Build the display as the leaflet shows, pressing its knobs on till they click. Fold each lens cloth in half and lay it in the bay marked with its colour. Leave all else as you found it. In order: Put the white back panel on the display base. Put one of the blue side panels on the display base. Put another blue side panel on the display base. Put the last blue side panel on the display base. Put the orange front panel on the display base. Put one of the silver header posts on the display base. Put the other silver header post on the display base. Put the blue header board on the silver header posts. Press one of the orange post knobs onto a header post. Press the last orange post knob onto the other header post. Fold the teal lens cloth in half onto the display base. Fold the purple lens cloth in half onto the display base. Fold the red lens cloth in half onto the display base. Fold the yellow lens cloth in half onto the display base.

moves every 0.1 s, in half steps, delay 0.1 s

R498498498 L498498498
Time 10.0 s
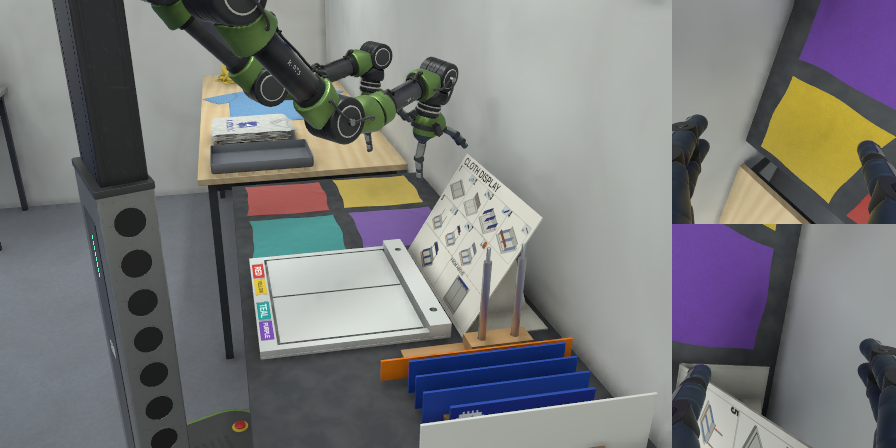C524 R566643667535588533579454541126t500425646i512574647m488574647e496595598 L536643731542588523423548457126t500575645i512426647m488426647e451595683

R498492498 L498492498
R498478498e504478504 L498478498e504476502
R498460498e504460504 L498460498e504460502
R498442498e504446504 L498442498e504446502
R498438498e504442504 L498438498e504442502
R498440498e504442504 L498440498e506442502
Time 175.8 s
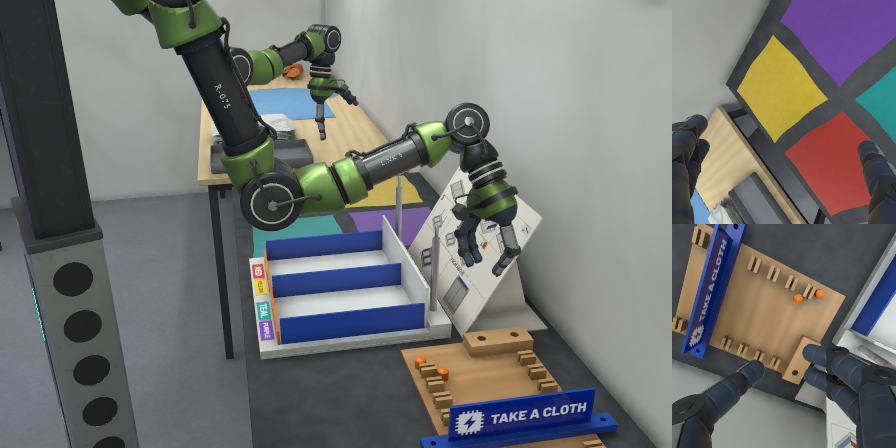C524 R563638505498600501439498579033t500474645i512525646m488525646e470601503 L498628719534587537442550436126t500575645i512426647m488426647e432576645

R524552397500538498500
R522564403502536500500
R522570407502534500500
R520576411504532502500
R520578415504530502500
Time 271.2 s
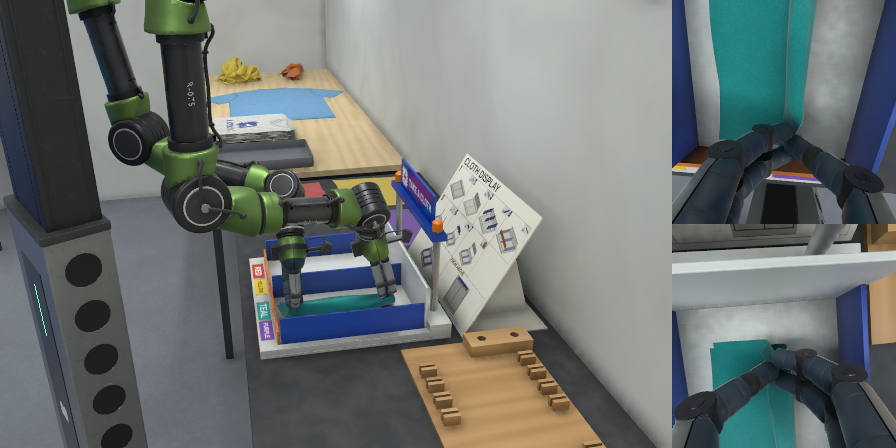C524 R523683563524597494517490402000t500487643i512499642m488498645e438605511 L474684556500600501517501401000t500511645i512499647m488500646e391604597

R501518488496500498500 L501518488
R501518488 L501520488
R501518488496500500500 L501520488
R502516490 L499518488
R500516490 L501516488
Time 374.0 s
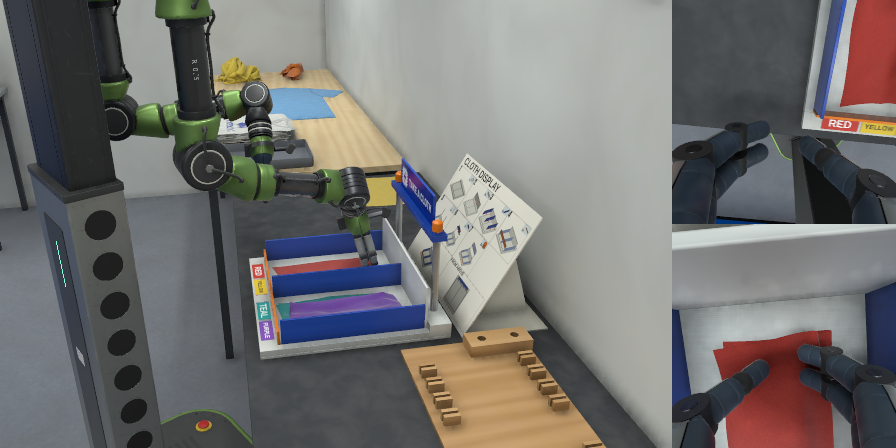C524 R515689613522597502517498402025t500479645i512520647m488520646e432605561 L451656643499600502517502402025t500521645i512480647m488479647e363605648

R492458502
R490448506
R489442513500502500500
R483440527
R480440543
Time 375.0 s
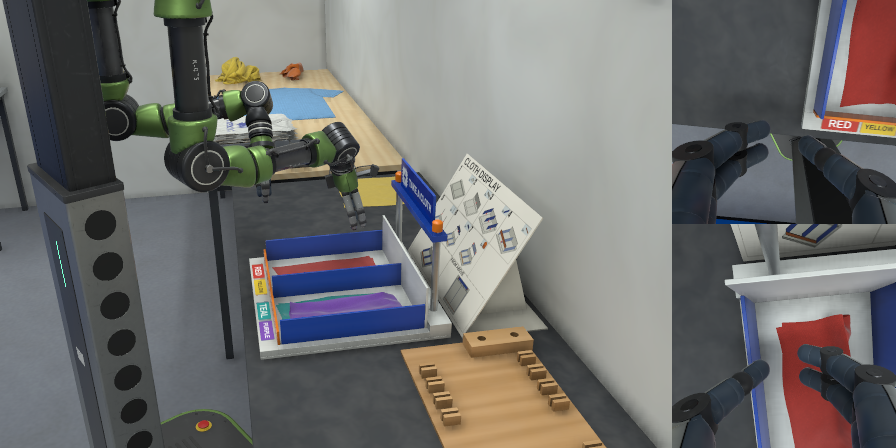C524 R508667629523597502516498401025t500479645i512520647m488521646e429605558 L451656643499600502517502402025t500521645i512480647m488479647e363605648

R467442581
R473452567
R478464551
R485478531
hold
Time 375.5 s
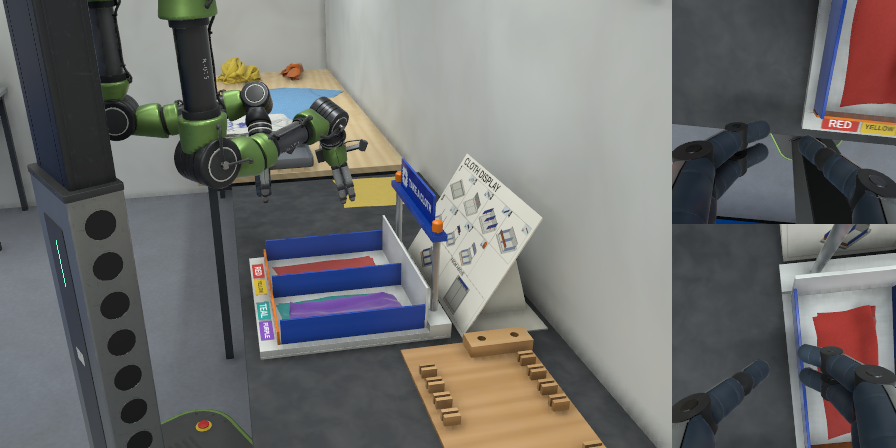C524 R503657644523597502516498401025t500479645i512520647m488521646e434606562 L451656643499600502517502402025t500521645i512480647m488479647e363605648

hold
hold
hold
B501502500
B505508501
B510517503
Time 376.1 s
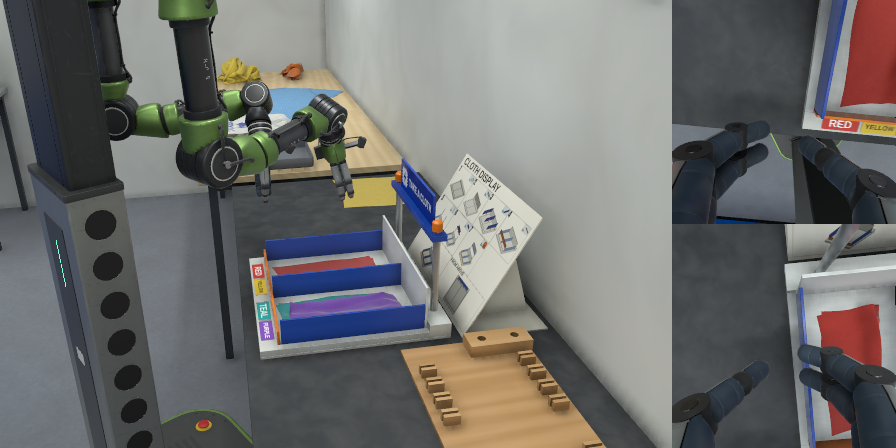C524 R502656645522597502516498401025t500479645i512520647m488521646e435606563 L451656643499600502517502402025t500521645i512480647m488479647e363605649

B515526504
B520535505
B525542506
B528548508
B531552508
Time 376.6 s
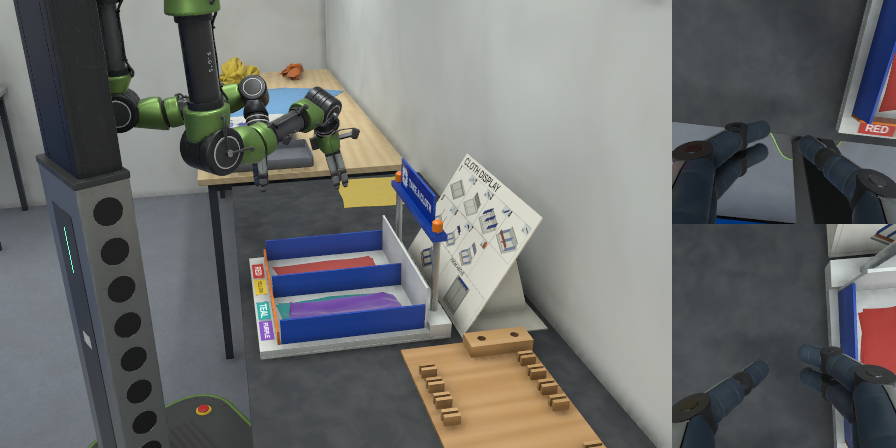C524 R498656668522597503518498402025t500479645i512520647m488521646e433606581 L447656665499600502519502402025t500521645i512480647m488479647e360605666

B533555508
B534557509
B534558509
B533557509
B532555509
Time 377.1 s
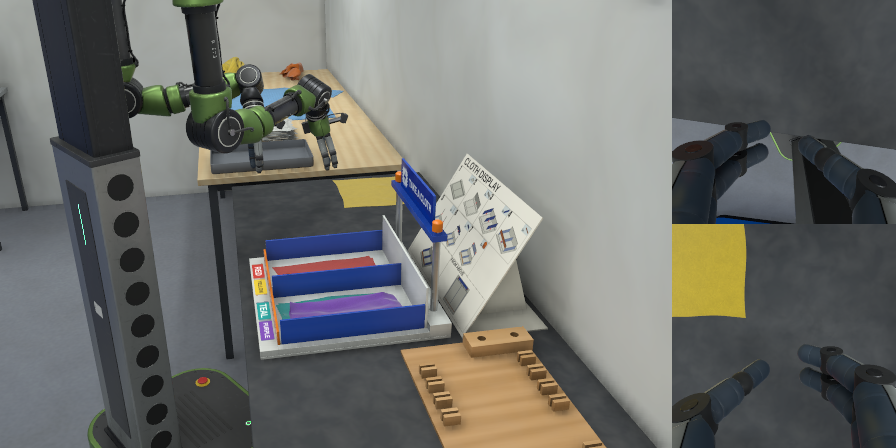C524 R491656707522597503522498402025t500479645i512520647m488521646e428606618 L440656702499600502522502403025t500521645i512480647m488479647e353605700

B530551508
B527545507
B523539506
B518532505
B513524504
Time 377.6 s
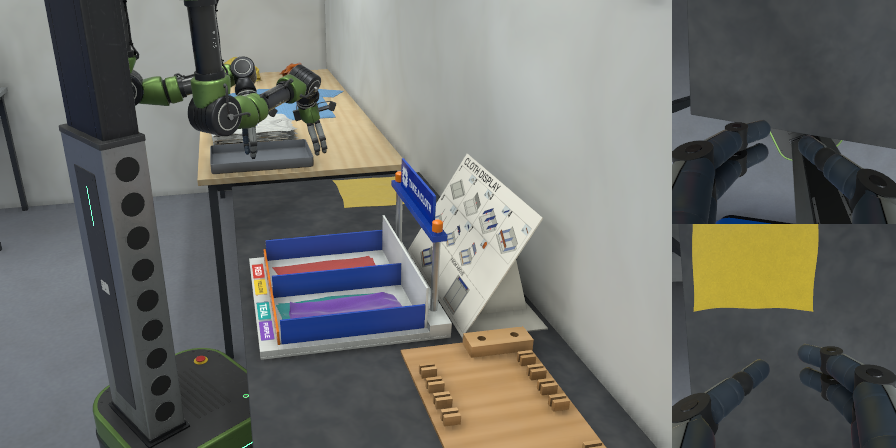C524 R483656740522597503524498403025t500479645i512520647m488521646e423606649 L433656733499600502525502403025t500521645i512480647m488479647e345605729

B509514502
B504506501
hold
hold
hold
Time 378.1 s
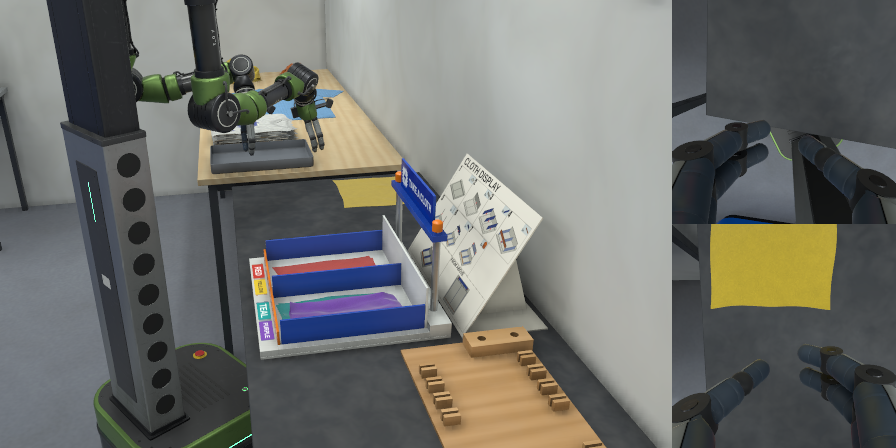C524 R481656746522597504525498403025t500479645i512520647m488521646e421606657 L431656739499600502526502403025t500521645i512480647m488479647e343605737

hold
hold
hold
hold
hold
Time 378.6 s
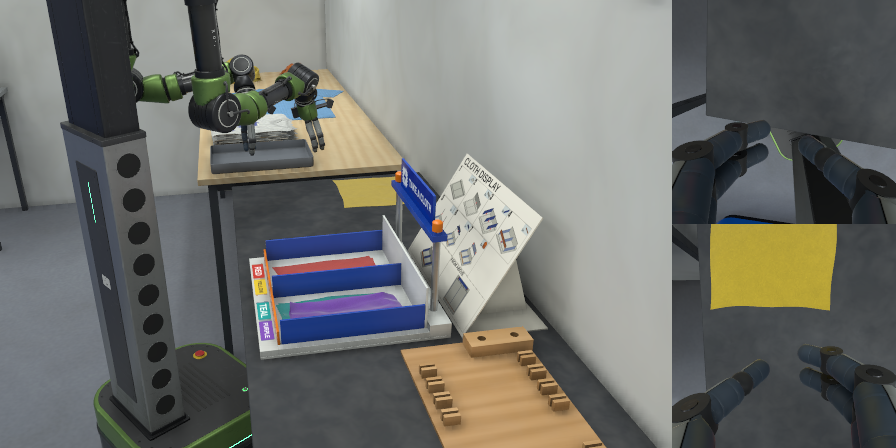C524 R482656746522597504525498403025t500479645i512520647m488521646e422606658 L431656739499600502526502403025t500521645i512480647m488479647e343605737

hold
R514494501t500496500i500504500m500504500 L514494501t500504500i500496500m500497500
R530490507500502502500 L530490507500502500500
R555482514500502504500m500503500 L555484514m500497500
R575476519498504506500 L575478519500504500500
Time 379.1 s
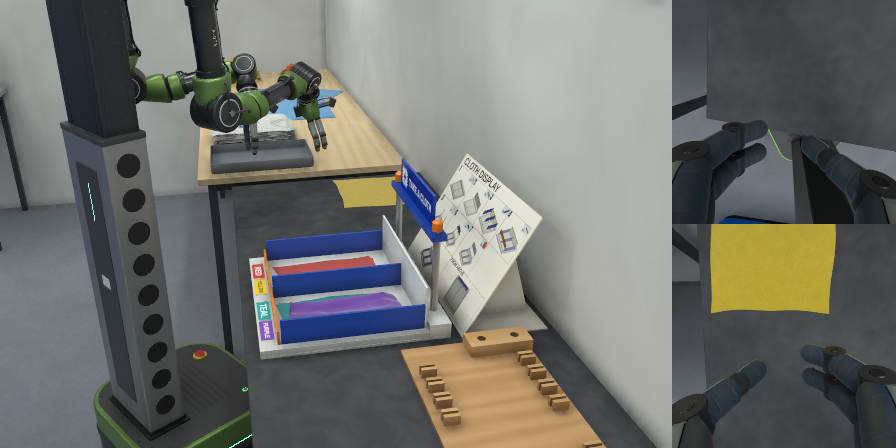C524 R484655746522598504524498403031t500475645i512523647m488523647e423606659 L434655740499600502525502403031t500525645i512477647m488477647e345606738

R591472522498504508500 L593472522500504500500
R603468524498504508500 L603468524500506500500
R609466525498504510500 L609466525
R611464525498506508500 L611464525500506498500
R609462525498506508500 L611464525500506498500
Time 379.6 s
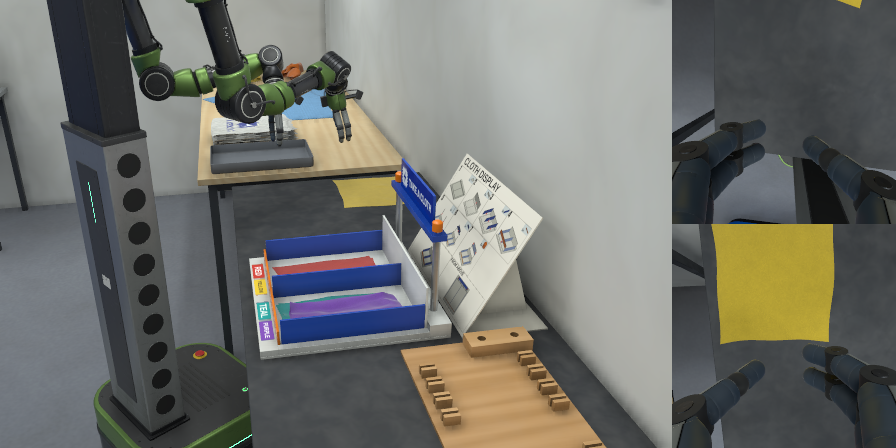C524 R505649752516599502522499402032t500475645i512524647m488524647e436603672 L454649745499600502522502403033t500525645i512476647m488476647e365604742

R609462525498506508500 L611464525500506498500
R609462525498504508500 L611464525
R611464525498504508500 L611464527500504498500
R611464525498504508500 L611464527500506498500
R609464525498506508500 L609464525
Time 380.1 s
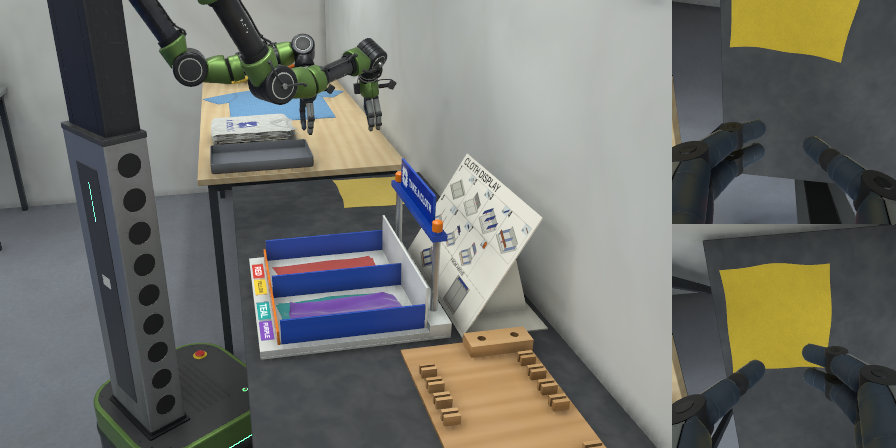C524 R528642757509600500518499402032t500475645i512524647m488524647e456594685 L478642751499600502519502402033t500525645i512476647m488476647e389595747

R603464524498506508500 L603466524500506500500
R591466522498504508500 L593468522
R575472519500504506500 L575472519500504498500
R555478514 L555478514
R530484507 L530486509
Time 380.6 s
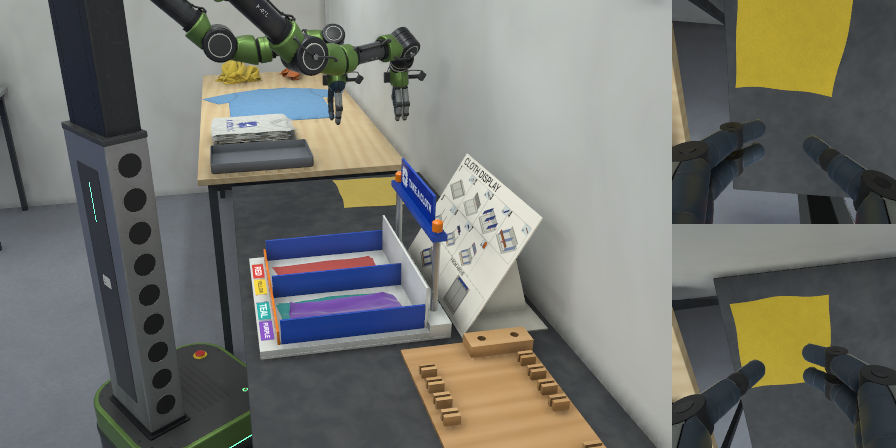C524 R548637762503600499515499401032t500475645i512524647m488524647e476578695 L499637755499600501515501401033t500525645i512476647m488476647e410578752

hold
hold
R496498500500500500500
R496498500
hold
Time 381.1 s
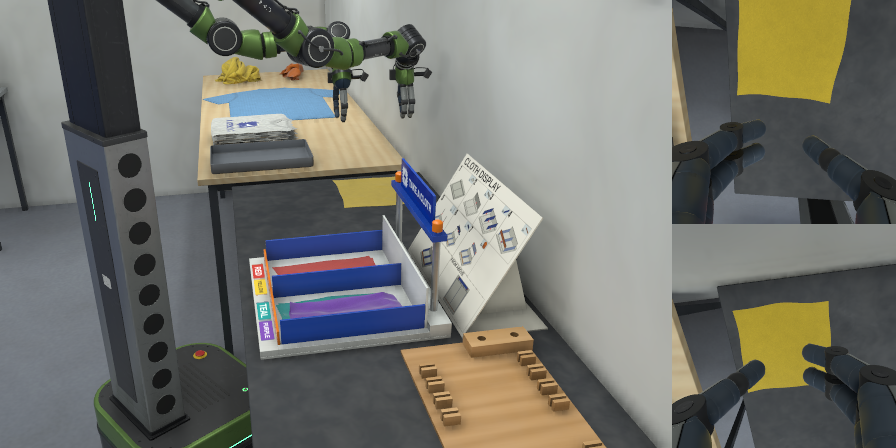C524 R551635763503600499515499401032t500475645i512524647m488524647e480573697 L502635756500600501515501401033t500525645i512476647m488476647e415574753

hold
hold
hold
R492496500 L492496500
hold
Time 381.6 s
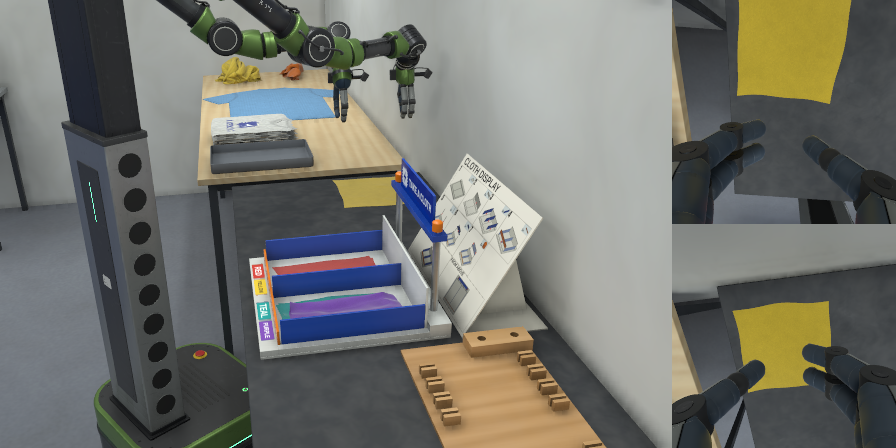C524 R551635763502600499515499401032t500475645i512524647m488524647e480573697 L502635756500600501515501401033t500525645i512476647m488476647e415574753

hold
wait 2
R496500500 L498500500
R496506500e506502504 L498508500e508500504
R496518500e506512504 L496518500e506512502
R496530500e506528504 L496532500e506528502
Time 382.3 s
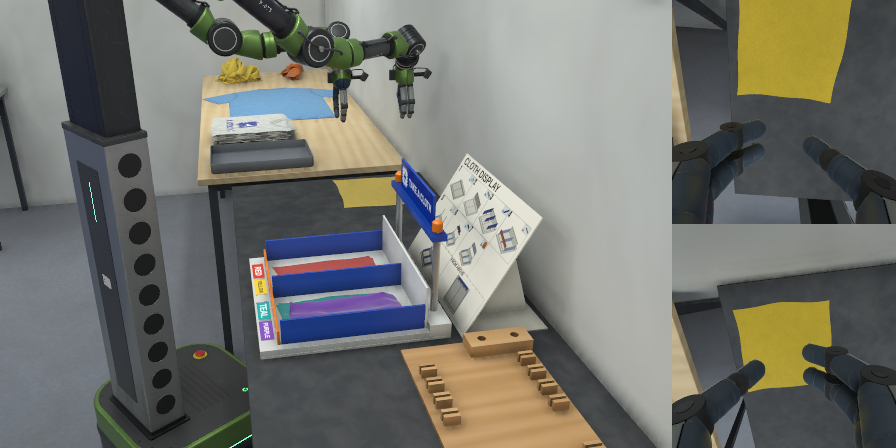C524 R551636763503600499515499401032t500475645i512524647m488524647e480573697 L502636756500600501515501401033t500525645i512476647m488476647e414574753

R496542500e506538504 L496544500e506538502
R496554500e506544504 L496556500e506544502
R496562498e506544504 L496562500e506546502
R498560498e506544504 L496560500e506544502
R498554498e506544504 L496554500e506546502
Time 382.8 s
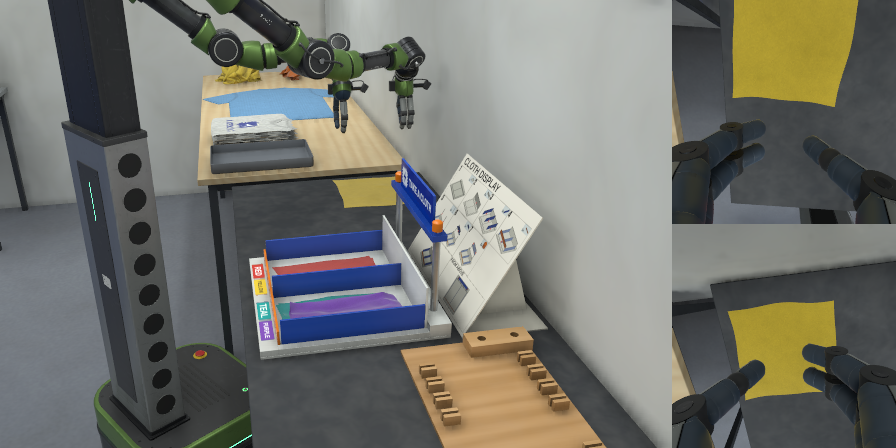C524 R551646763502600499515499401032t500475645i512524647m488524647e480582697 L502646756500600501515501401033t500525645i512476647m488476647e415583753

R496550500e506546504 L496550500e506546502
R496548500e504546504 L496548500e506548502
R496550500e504546504 L496550500e506548502
R496548500e504548504 L496550500e506548502
R496550500e504548504 L496552498e506548502
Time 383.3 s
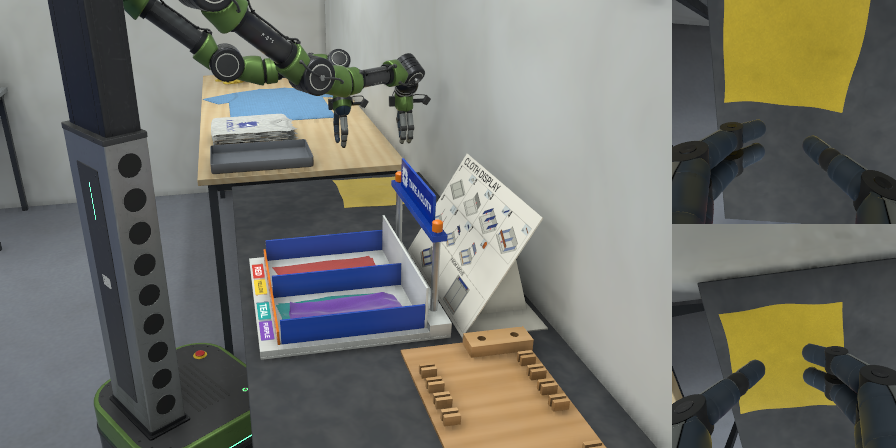C524 R551657763502600499515499401032t500475645i512524647m488524647e480593697 L502657756500600501515501401033t500525645i512476647m488476647e415594753

R496552500e504548504 L496552498e506548502
R496552498e504548504 L496550498e506548502
R496552498e504546504 L496552500e506548502
R496550498e504546504 L496552500e506546502
R496548500e504546504 L496550500e506546502
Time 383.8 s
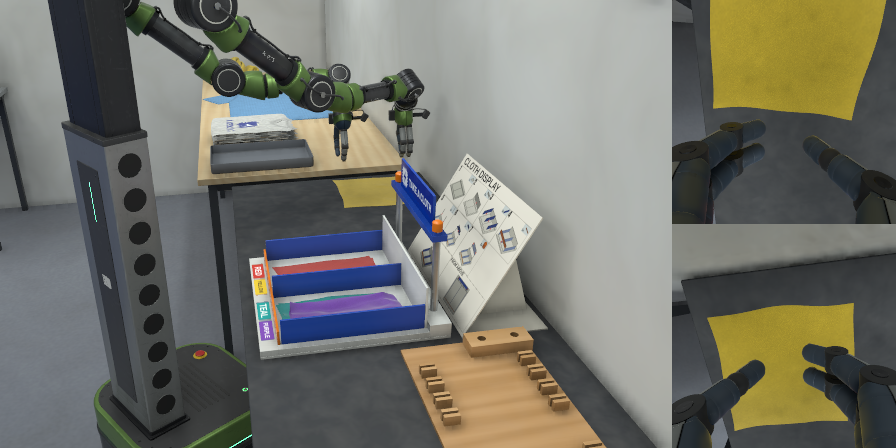C524 R551668763503600499515499401032t500475645i512524647m488524647e480604697 L502668756500600501515501401033t500525645i512476647m488476647e415605753

R496550500e504546504 L496550500e506546502
R496548500e504546504 L496548500e506546502
R496548500e504544504 L496548500e506546502
R496546498e504544504 L496548500e506546502
R496546498e504544504 L496548500e506544502
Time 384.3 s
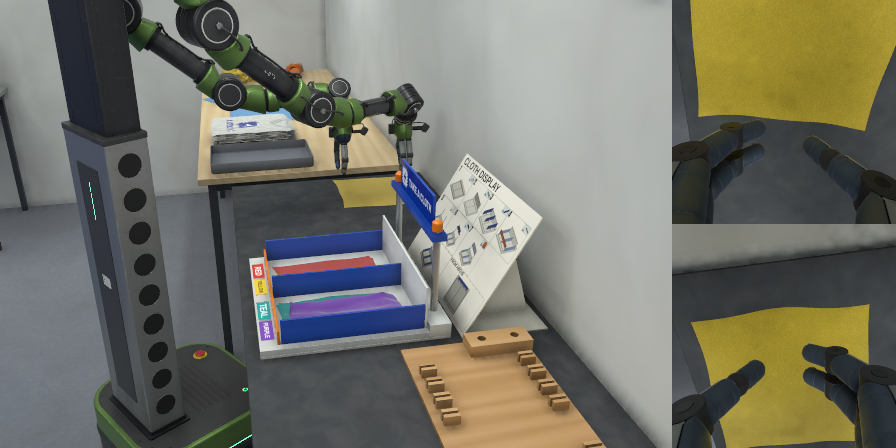C524 R551679763503600499515499401032t500475645i512524647m488524647e480615697 L502679756500600501515501401033t500525645i512476647m488476647e415616753

R498546498e504544504 L496546500e506544502
R498542500e504544504 L496542500e506546502
R498534500e504544504 L496532500e504544502
R496520500e504530504 L496522500e504530502
Re504514504 Le506512502
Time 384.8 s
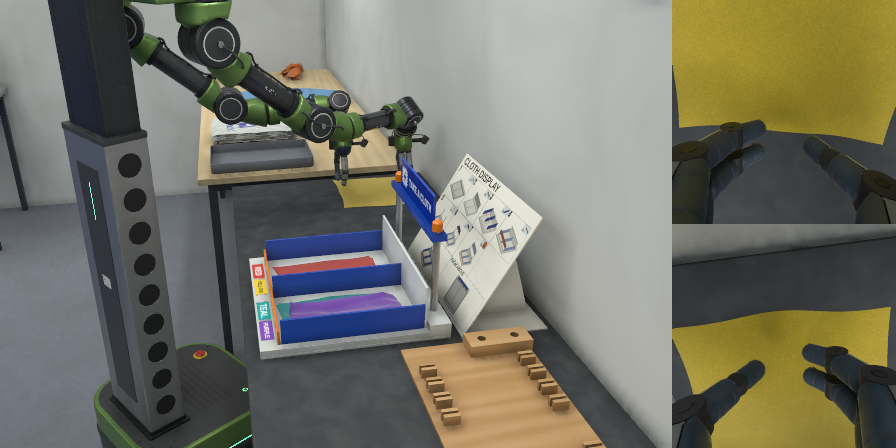C524 R551689763503600499515499401032t500475645i512524647m488524647e480625697 L502689756500600501515501401033t500525645i512476647m488476647e414627753

hold
hold
R502510500 L504508500
R510518502 L510516502500502500500
R514524503 L514522503
